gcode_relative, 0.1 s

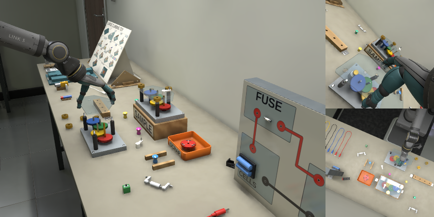R 502 70 929, -1 2 -100, 100 1 -1, 81, tips 12 -15 100, 18 95 101, 3 93 103. Base. Camera 315 -887 1321, 38 84 -40, 91 -41 -1

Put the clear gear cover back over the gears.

G91 G1 X0.1 Y-1.1 Z-7.6
